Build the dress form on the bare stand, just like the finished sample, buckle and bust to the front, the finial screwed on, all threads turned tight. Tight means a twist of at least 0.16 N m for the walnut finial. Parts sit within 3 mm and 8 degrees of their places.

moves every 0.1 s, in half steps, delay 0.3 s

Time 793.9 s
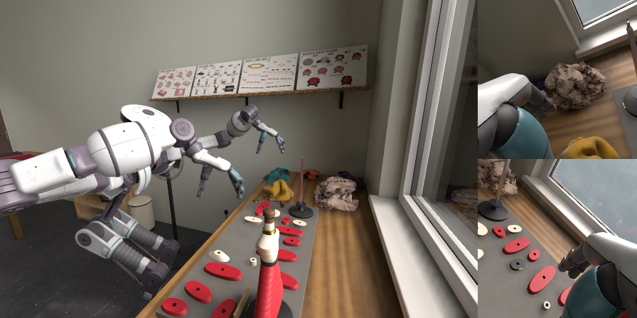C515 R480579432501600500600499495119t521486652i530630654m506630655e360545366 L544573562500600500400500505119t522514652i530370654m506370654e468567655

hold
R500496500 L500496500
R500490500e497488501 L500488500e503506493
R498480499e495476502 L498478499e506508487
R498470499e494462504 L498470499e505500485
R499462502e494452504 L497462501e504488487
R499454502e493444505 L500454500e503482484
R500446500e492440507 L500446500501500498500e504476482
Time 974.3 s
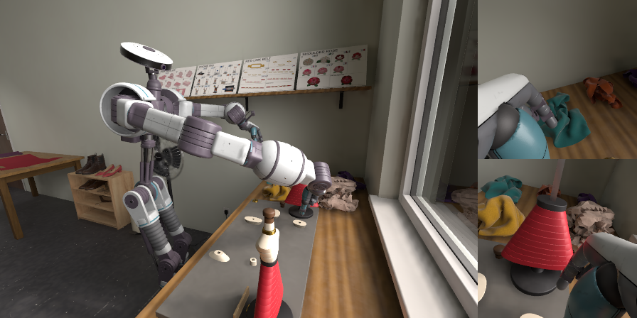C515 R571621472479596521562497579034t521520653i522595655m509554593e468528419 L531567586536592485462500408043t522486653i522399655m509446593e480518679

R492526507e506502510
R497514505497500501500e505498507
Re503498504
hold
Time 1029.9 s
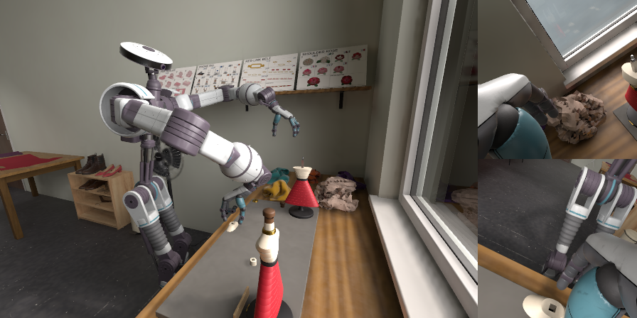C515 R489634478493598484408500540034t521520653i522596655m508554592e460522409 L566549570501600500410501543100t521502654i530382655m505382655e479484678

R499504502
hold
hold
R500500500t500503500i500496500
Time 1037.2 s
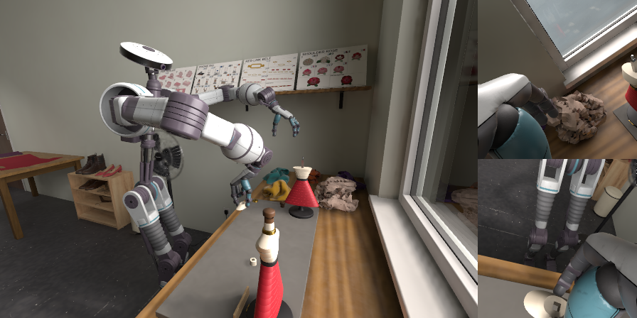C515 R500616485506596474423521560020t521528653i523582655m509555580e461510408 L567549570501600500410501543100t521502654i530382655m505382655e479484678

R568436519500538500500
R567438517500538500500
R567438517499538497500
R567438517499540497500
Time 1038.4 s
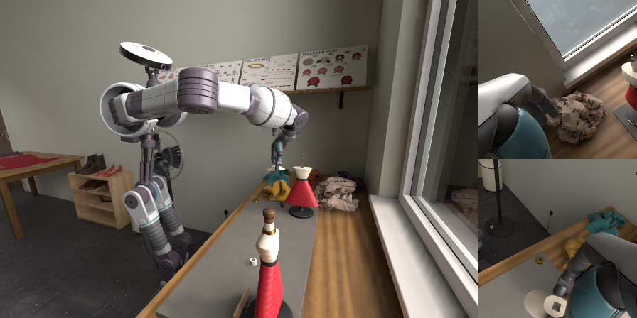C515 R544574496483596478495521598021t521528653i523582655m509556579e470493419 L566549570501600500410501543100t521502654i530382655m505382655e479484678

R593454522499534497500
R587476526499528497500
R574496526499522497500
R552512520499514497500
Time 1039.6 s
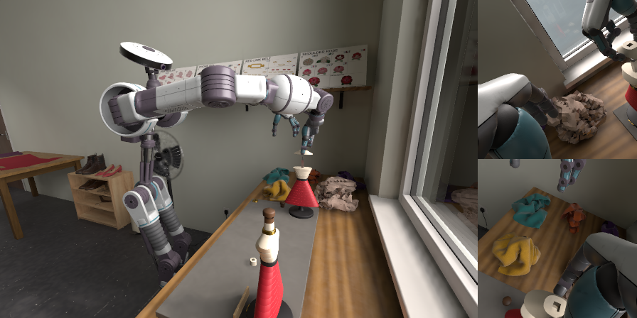C515 R577560505475596488539521589021t522528653i523582655m509556579e483490441 L566549570501600500410501543100t521502654i530382655m505382655e479484678

R499518502
R499520502
R501520503
R501524503
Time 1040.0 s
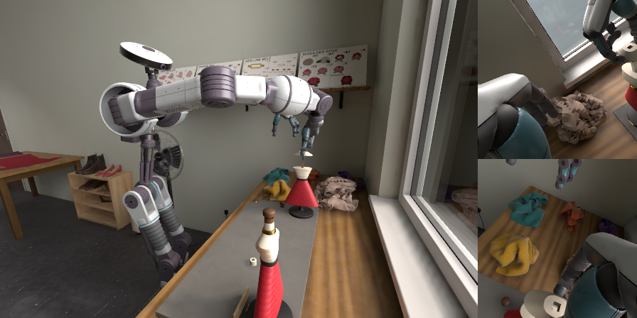C515 R577562506475596489542521588021t522528653i523582655m509556579e483490440 L566549570501600500410501543100t521502654i530382655m505382655e479484678

R502526501
R500532500
R500534500
R499538502
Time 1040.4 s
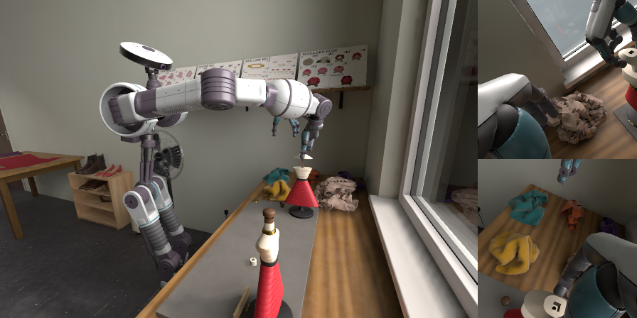C515 R577566506475596489542521588021t522528653i523582655m509556579e483492440 L567549570501600500410501543100t521502654i530382655m505382655e479484678

R501538503
R501534503
R502526501
hold
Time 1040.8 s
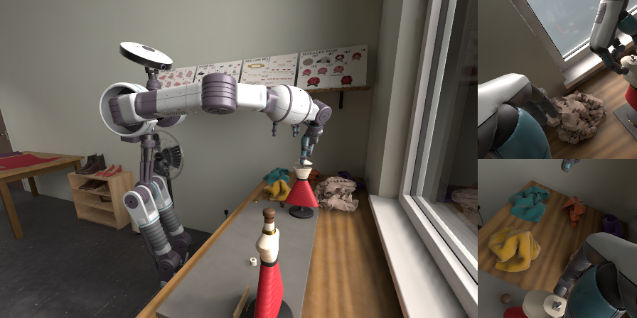C515 R577572506475596489542521588021t522528653i523582655m509556579e484496440 L567549570501600500410501543100t521502654i530382655m505382655e479484678

R500508500
hold
hold
Lm500501500
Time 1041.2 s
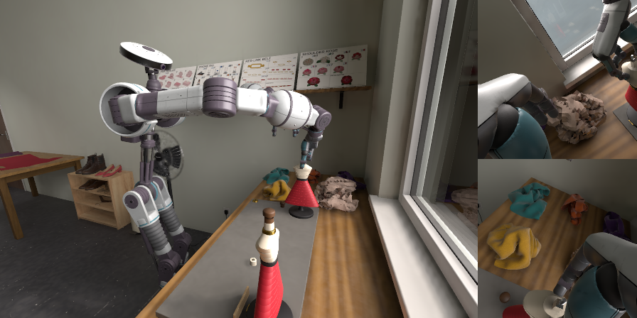C515 R577578506475596489542521589021t522527653i523581655m509556579e484499440 L566549570501600500410501543100t521502654i530382655m505382655e479484678

Lt500503500i498497500m500517497
Lt500507499i495493499m501548478
Lt500510499i493491499m502554456
Lt500509498i494492498m503540451
Lt500505499m502516467
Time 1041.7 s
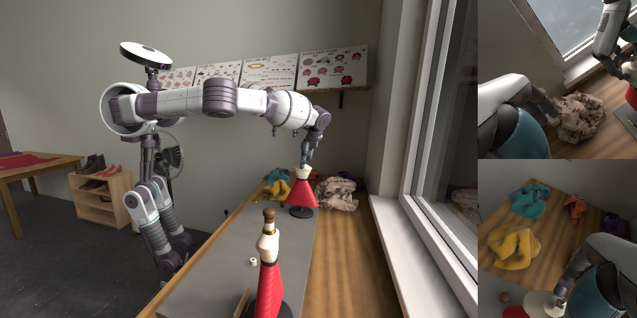C515 R577578506476596489542520589021t522527653i523581655m509556579e484499440 L566549570501600500410501543099t521502654i530382655m505383654e480484678

hold
Lm500502492
Li500497499m500500494
Lm500500496
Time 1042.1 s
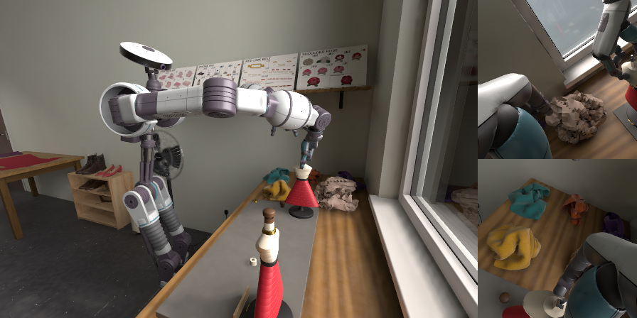C515 R577578506476596489542520589021t522527653i523581655m509556579e484499440 L566549570501600500410501543084t521513652i522373654m508445602e479484678

Rt500507499i501494499 L500504500t500492502i499504501
R500504500t500501500i500499500 L497510496500498500500t500489501i499508501
Rt500499500i500501500 L492522489500494500500t500487501i500510501
R500502500 L487532485500490500500t500489500i500508499
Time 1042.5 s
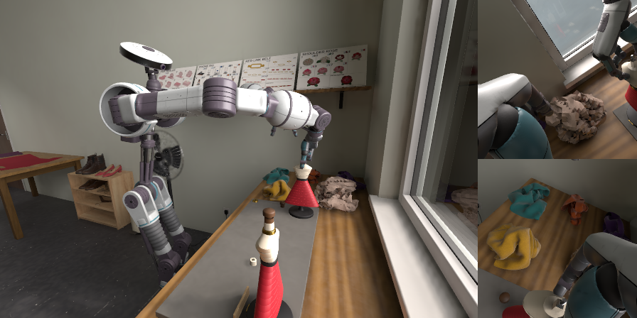C515 R577578506476596489542520589021t522527653i523581655m509556579e484499440 L566549570501600500410501543084t521514652i522373654m508445593e479484678

R499496497t501500500i500501500 L482542482500488500500t500489500
R499484497t501500500i500501500 L474552481500484500500t500489500i500505499
R496472498t500496500i499505500 L468562478500480500500t500490497i500507500e516516485
R488464501t500494500i499511500m500499506 L464568478501476498500t501490491i500510496e520518481
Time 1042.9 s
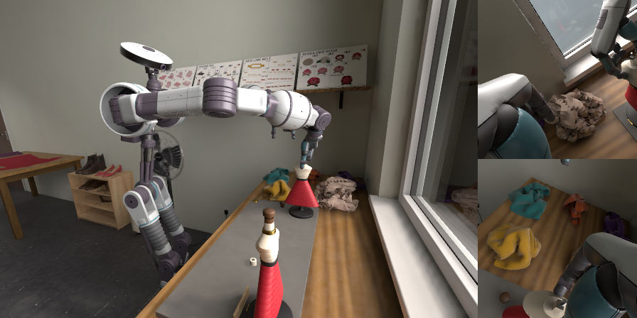C515 R577578506475596489542521588024t522525654i523582655m509556579e484499440 L565553568501600500408501540063t521499653i521386656m508446593e481485677

R471460500m500498509 L461574479501474498500t502490484i501511490e522522477
R447462499503500499500t499499500i499505500m500498509 L460578481500472500500t502491483i502510485e525530474
R427460496505500498500t500502500m500500507e454456434 L463574480500472500500t501496490e527532471
R407464491m500501505e444460422 L461574479502470501500t501498495i502503492e530534465
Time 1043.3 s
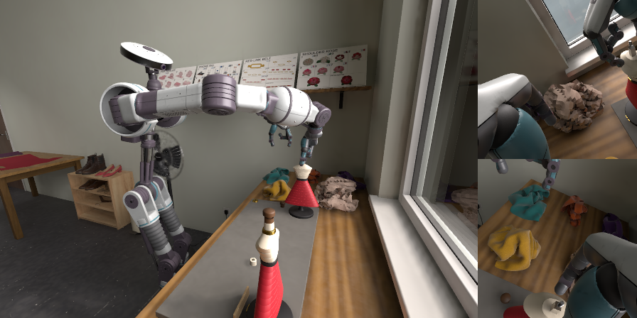C515 R576573506476596489542521588030t522522654i522588655m509555580e483496439 L559565564501600500404501527044t522485650i521395654m508446593e483488675

R399462485504500500500e435462418 L462570482502470501500t501498498i500500501e531534462
R397462480507500499500t500501500e429470417 L462568482501470498500t501495499i500502503m500500498e532534460
R398468473 L463570485503470499500t499500501i500501499m500501500
R400466468506500501500 L464568483502470501500t499500502i500503497m500500499
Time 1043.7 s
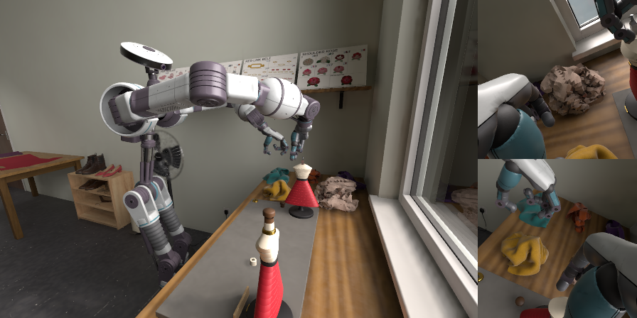C515 R563565505477597490542519589032t522522654i521594655m509554591e474487427 L551580560501600500400501507031t524477634i524406638m508446593e489495669

R401466462506500501500 L465568481502470501500t500499501i501504497m500500497
R401468457506500501500 L465570481501470498500t501496500i501505498m500500496e529544448
R402468455506500501500 L463568480501470498500m500500496e528544445
R402468455504500500500 L463566480502470501500t501496498i501504497m500500496e527548444
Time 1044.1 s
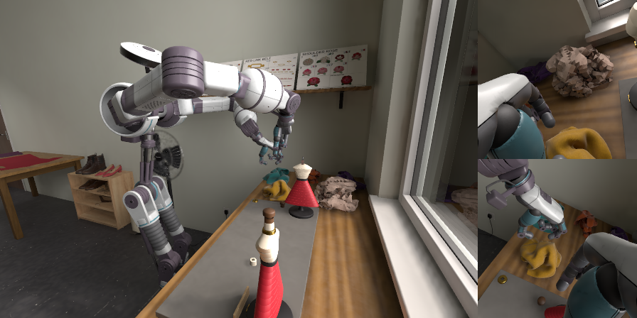C515 R542558501479598493542515589031t522522654i521594655m509554592e459481410 L544594557501600500401501486027t524475634i524408638m508446592e495503661

R401474457504500500500 L460572481502470501500t500503499i500497499m500500505e525558443
R400474459504500500500 L463574480502470501500t499505500i499495500m500500506e520560443
R399474461506500501500 L461574479503470499500t499505500e516562443
R397476464 L459572478503472499500e511564443
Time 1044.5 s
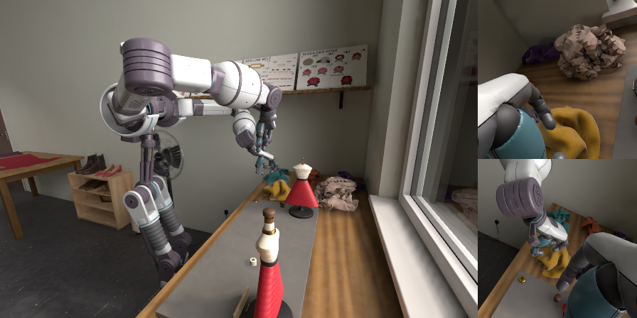C515 R522551492480598497543511590031t522522654i521594655m509554592e441480396 L536608553502600500406501465021t525471634i525413635m508446587e500512651

R396478468504500502500 L459572478501476498500i500499500e509564449
R395478470504500500500 L462568482500478500500e504560455
R396478472506500501500 L469560485500480500500e501552461
R396476472506500501500 L473548487500484500500
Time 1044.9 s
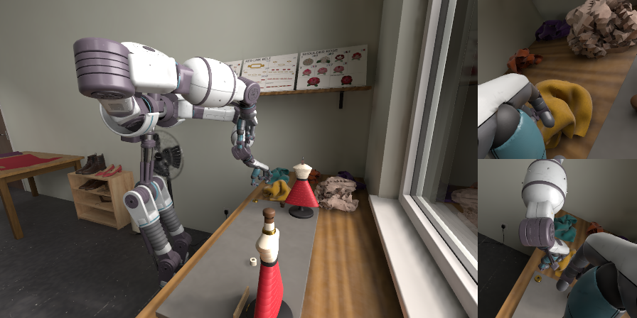C515 R501546485482598500543508590031t522522654i521594655m509554592e420482384 L528622549502600501416502446028t524475633i524409635m508446593e503525640

R404478474504500500500 L477540489502490501500
R418478476504500500500 L481530493502494501500
R439478480504500500500 L490518498501496498500
R459484483504498502500 L496510500
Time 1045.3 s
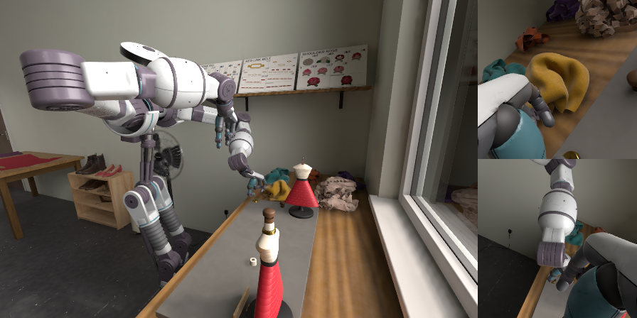C515 R483542480483598503543504590031t522522654i521594655m509554592e397489377 L522634546502600501424502435028t524475633i525408635m508446593e504536632

R479488488504498502500
hold
R499498497
hold
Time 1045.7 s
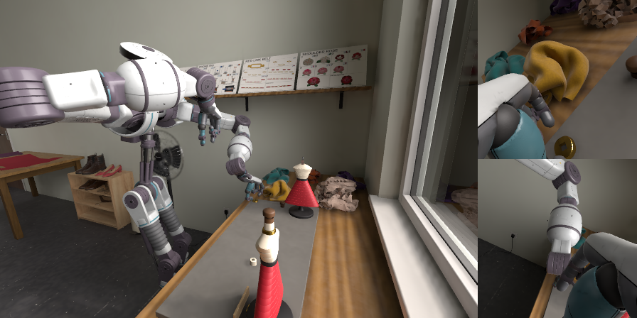C515 R467538475485599506543501590031t522522654i521594655m509554592e381496374 L519639545502600501427502432028t524475633i525408635m508446593e503540630

R500500500
hold
hold
L500502496
